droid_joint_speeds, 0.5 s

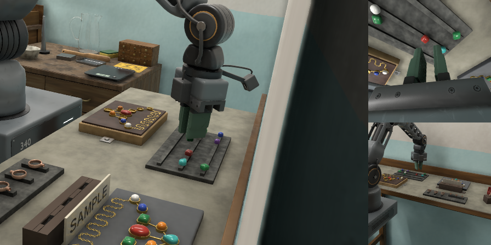R joints 7 28 95 0 57 -53, 535 -55 912, -1 0 -100, 72 -69 -1, 16. Torso joints 432. Camera 665 -718 1166, -20 92 -34, 96 26 14

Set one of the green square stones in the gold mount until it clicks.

[0.08, 0.26, -0.36, 0.01, 0.10, -0.19, 0.83, 0.000]
